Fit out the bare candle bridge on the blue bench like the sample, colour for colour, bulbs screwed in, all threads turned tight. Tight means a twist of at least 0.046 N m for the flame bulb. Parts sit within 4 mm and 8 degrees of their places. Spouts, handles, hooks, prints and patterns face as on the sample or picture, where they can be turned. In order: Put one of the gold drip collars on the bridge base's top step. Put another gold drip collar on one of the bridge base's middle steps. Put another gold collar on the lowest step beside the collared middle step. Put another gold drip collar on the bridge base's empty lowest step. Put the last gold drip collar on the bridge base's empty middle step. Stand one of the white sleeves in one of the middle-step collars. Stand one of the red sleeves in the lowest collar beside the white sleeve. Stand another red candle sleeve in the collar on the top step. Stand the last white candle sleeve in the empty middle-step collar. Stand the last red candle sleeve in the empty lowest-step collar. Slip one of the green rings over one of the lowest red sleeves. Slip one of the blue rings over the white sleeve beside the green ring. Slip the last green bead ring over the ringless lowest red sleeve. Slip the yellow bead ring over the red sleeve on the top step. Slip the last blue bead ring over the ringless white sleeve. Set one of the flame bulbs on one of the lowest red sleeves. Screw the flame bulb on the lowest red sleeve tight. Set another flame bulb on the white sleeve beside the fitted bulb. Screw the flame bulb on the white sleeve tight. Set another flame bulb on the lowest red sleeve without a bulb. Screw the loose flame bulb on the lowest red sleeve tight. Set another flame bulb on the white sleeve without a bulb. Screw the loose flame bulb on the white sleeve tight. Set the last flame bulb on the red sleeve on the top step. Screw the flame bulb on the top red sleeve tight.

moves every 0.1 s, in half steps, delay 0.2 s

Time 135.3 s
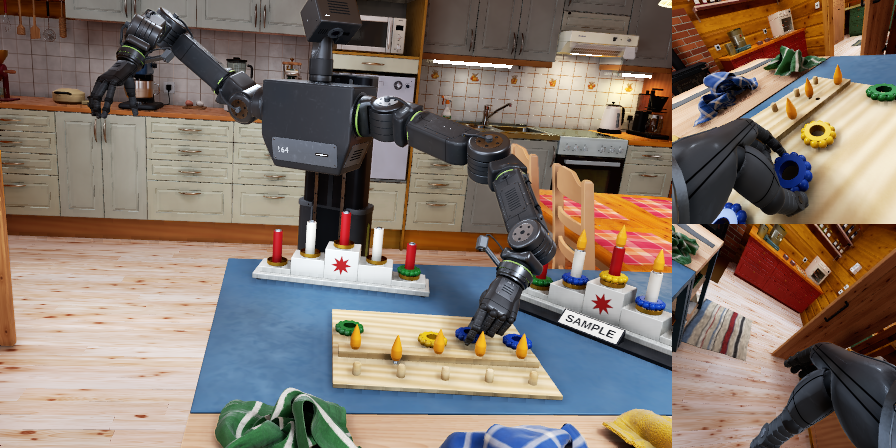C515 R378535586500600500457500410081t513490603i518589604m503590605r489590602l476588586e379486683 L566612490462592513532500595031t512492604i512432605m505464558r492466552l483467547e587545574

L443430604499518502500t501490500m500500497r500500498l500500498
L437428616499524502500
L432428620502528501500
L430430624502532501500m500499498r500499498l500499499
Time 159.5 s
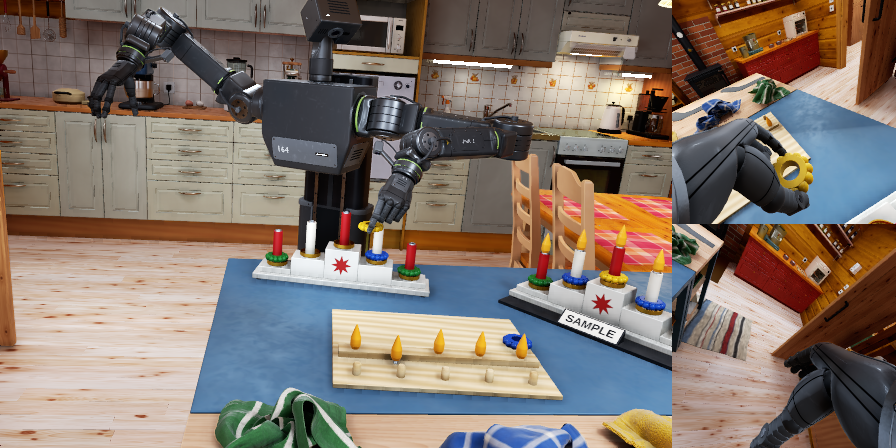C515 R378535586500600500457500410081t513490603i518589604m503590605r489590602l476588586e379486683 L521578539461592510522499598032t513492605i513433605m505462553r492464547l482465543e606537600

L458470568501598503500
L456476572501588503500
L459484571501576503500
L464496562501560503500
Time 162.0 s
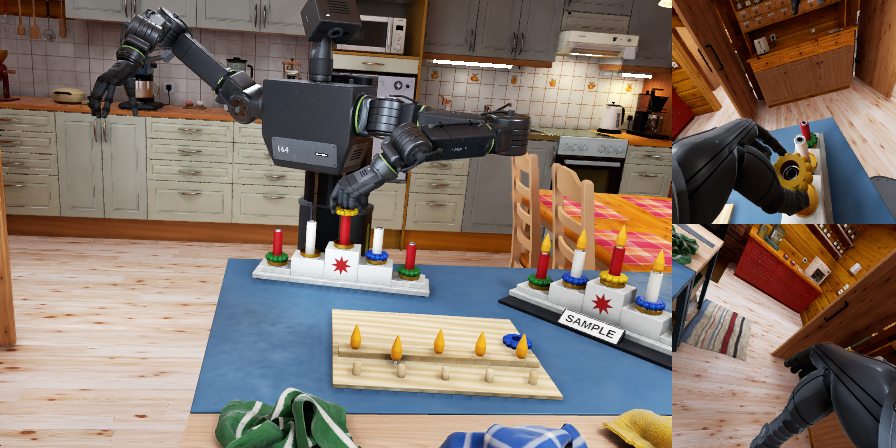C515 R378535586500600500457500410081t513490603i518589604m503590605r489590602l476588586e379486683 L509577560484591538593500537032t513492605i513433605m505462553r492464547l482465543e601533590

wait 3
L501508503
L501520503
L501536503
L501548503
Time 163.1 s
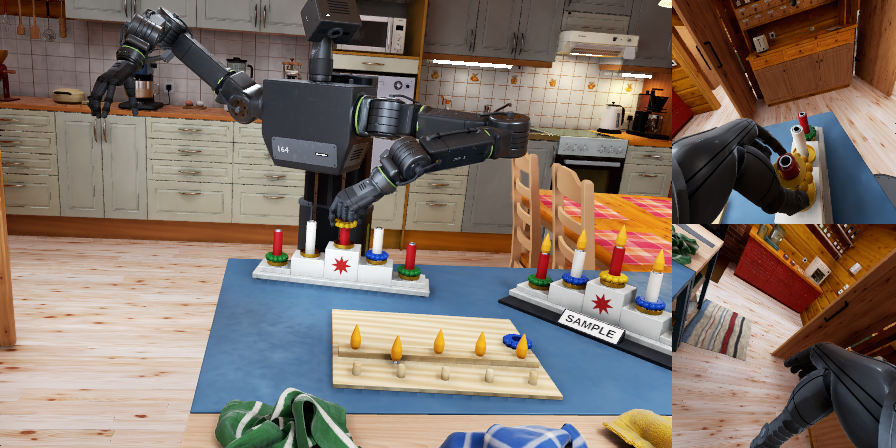C515 R378535586500600500457500410081t513490603i518589604m503590605r489590602l476588586e379486683 L509586560484591538593500537032t513492605i513433605m505462553r492464547l482465543e600534589

L499534502
L500522500
L500512500
hold
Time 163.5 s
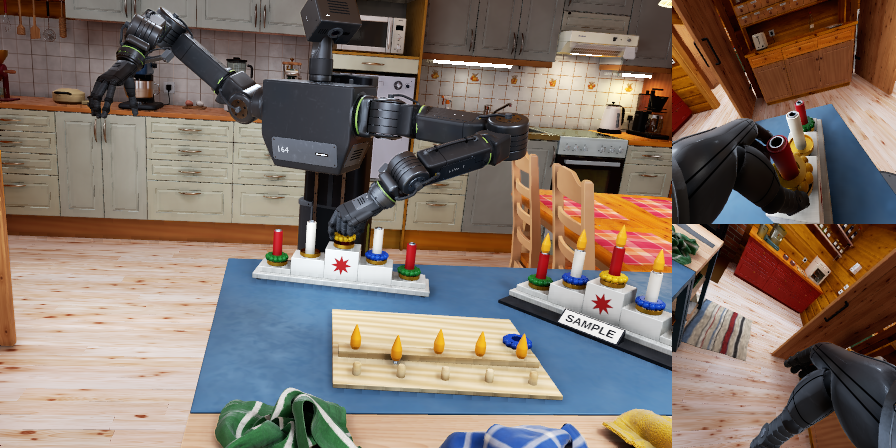C515 R378535586500600500457500410081t513490603i518589604m503590605r489590602l476588586e379486683 L509592560484591538593500537032t513492605i513433605m505462553r492464547l482465543e600534588

hold
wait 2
L501496503t501495500i500505500
L501492503t499500500i500501500
L501480503500498500500t500501500i500499500
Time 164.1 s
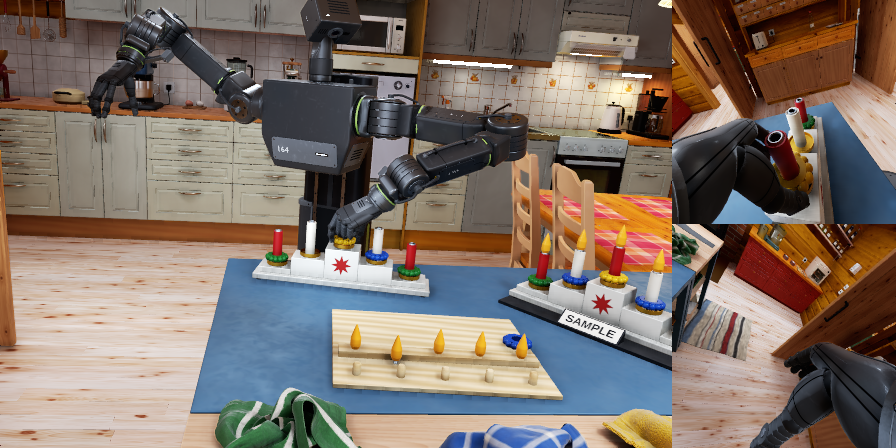C515 R378535586500600500457500410081t513490603i518589604m503590605r489590602l476588586e379486683 L509593560484591538593500537032t514492605i513433605m505462553r492464547l482465543e600534587

L503466499500496500500t500502500i500499500
L510442494500492500500t500502500i500498500
L523424483500486500500t500503500i500497500
L548420462500480500500t500506500i500492500m500501503r500500501l500500502
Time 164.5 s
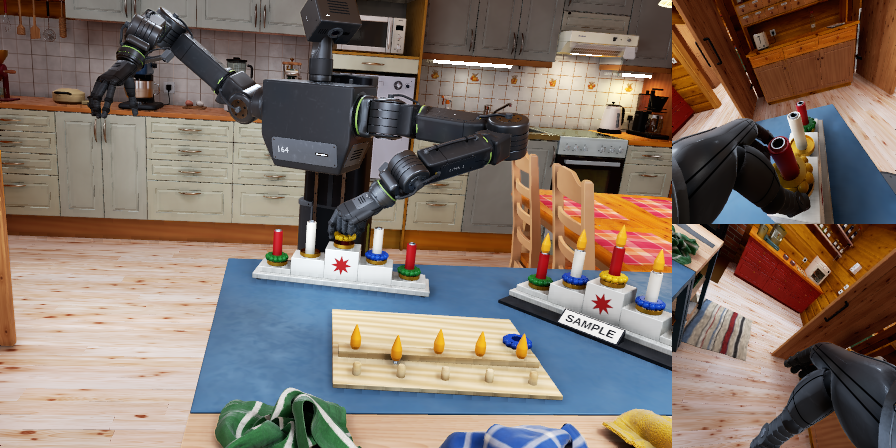C515 R378535586500600500457500410081t513490603i518589604m503590605r489590602l476588586e379486683 L509590560484591538592500538035t513494605i513431606m505462553r492464547l482465543e600534588

L571428441500474500500t499504500m500500505r500502505l500501503
L591452422500468500500m500500505l501502503
L603476411500462500500t499500500m500500505r500501503l501501504
L610500407500456500500m500500504r500500502l500500503
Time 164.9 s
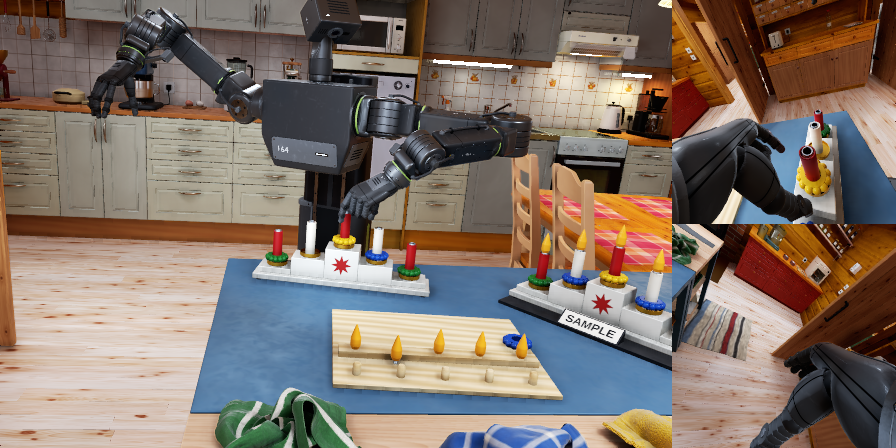C515 R378535586500600500457500410081t513490603i518589604m503590605r489590602l476588586e379486683 L518577552479591535586500550043t513499605i512424606m505463557r492466551l482466546e604534595

L611518406500452500500m500501504r500500502
L612532408500448500500e507510524
L612540408499446497500r500500502l500500501e507510517
L609546409499442497500r500500502
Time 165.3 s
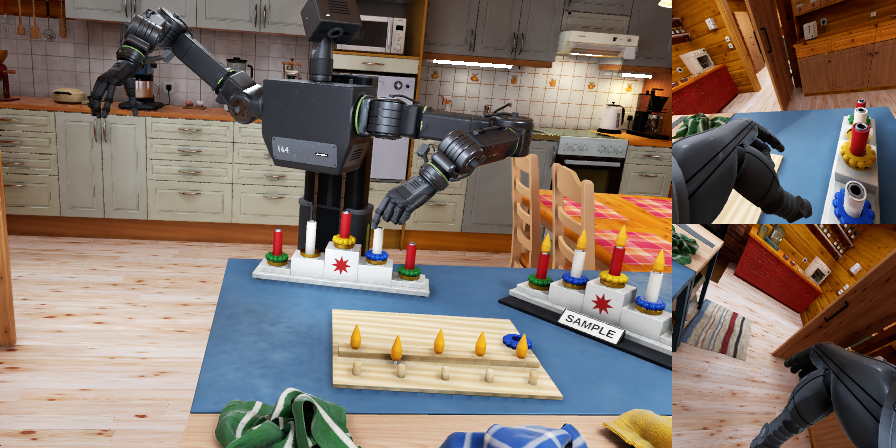C515 R378535586500600500457500410081t513490603i518589604m503590605r489590602l476588586e379486683 L535579537471591530572500570043t512498605i512423606m505464562r492466553l482467549e606535601

L609550409499440497500
L606554410498440499500l501501501
L608556411498442499500
L605558412499446497500
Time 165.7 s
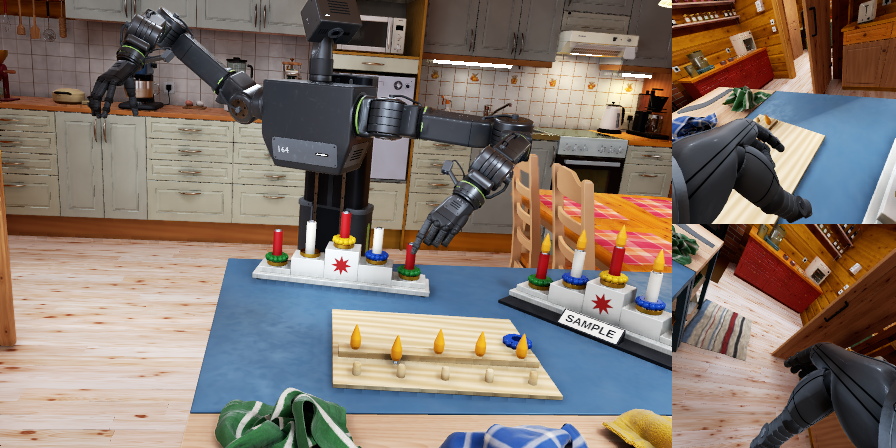C515 R378535586500600500457500410081t513490603i518589604m503590605r489590602l476588586e379486683 L551586522463591520547500588042t512498605i512423606m505464562r492466555l482467549e607536601

L605558412499450497500
L603558411497454496500
L603556411497458496500
L598554417497464496500
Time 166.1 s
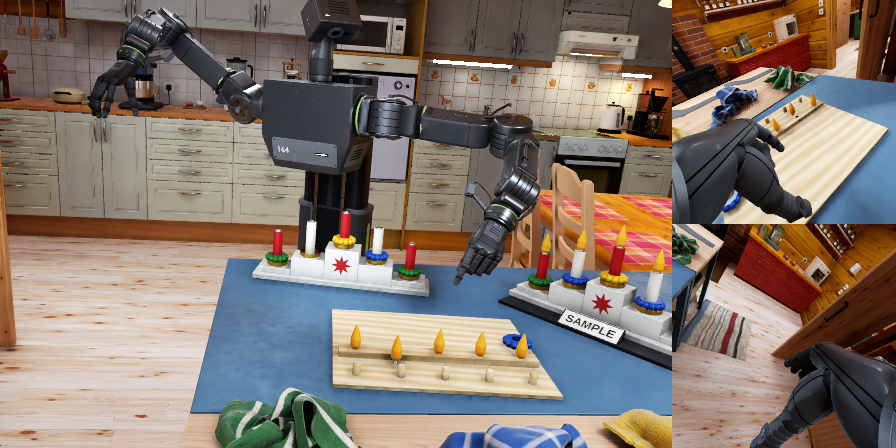C515 R378535586500600500457500410081t513490603i518589604m503590605r489590602l476588586e379486683 L567595508459591510522499598042t512498605i512423606m505464562r492466555l482468550e604535596

L590550424497468496500
L577546435497474496500
L564540446497480496500
L547532460499486497500
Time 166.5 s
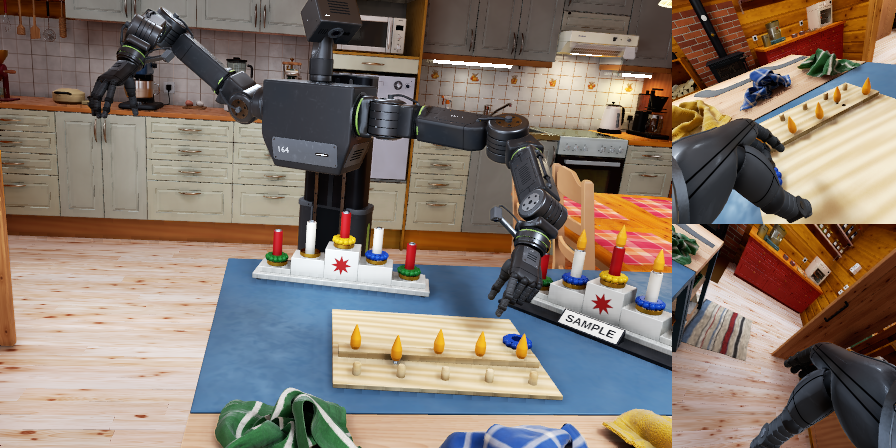C515 R378535586500600500457500410081t513490603i518589604m503590605r489590602l476588586e379486683 L581602495458591502504500600042t512498605i512423606m505464562r492466555l482468550e599536586

L531526472499490497500
L518518485
hold
L503502499498498499500
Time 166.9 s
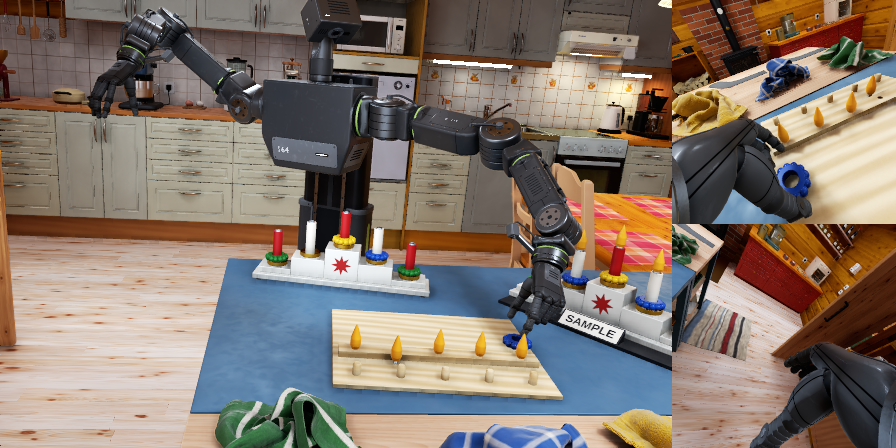C515 R378535586500600500457500410081t513490603i518589604m503590605r489590602l476588586e379486683 L587607490459591500498500600042t512498605i512423606m505464562r492466555l482468550e594538581

hold
L499498502
hold
L499500502
L499514502
L499530502
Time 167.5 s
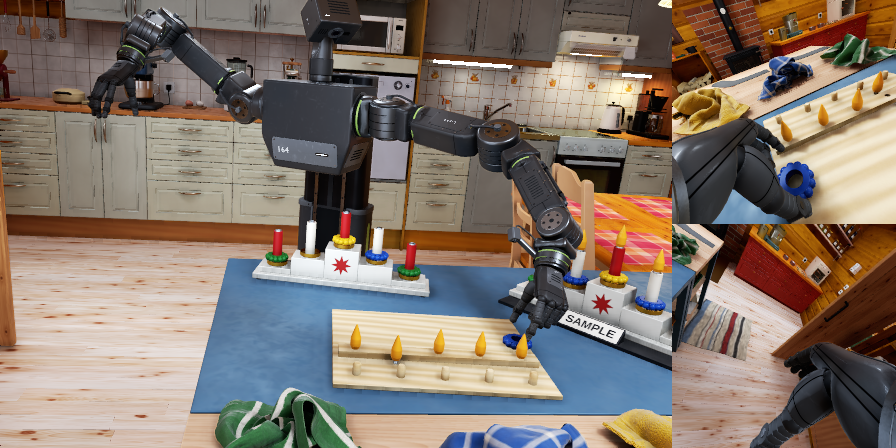C515 R378535586500600500457500410081t513490603i518589604m503590605r489590602l476588586e379486683 L588608489459591499497500600042t512498605i512423606m505464562r492466555l482468550e593539579

L497538501
L499538502e485530490
L498526504
hold
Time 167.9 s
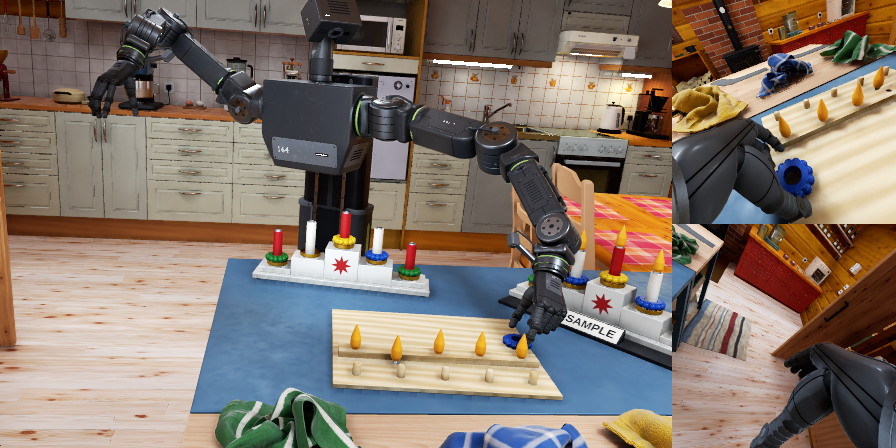C515 R378535586500600500457500410081t513490603i518589604m503590605r489590602l476588586e379486683 L588612489459591499497500600042t512498605i512423606m505464562r492466555l482468550e591542577

L500504504500500500500
hold
hold
hold
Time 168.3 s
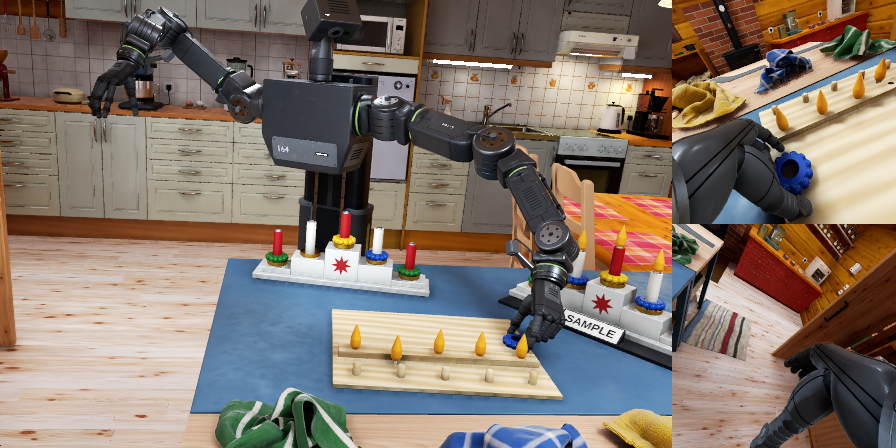C515 R378535586500600500457500410081t513490603i518589604m503590605r489590602l476588586e379486683 L588614489459591499497500600042t513497605i512423606m505464562r492466555l482468550e591543577

Lt499498500i500503500
Lt500493500i501508500m500500498r500500498l500500498
L496500503t500491500i501509500m500500497
L491490509t500490500i501509500r500500497l501500498
L481478515t500489500i500508500m500500497l501500498
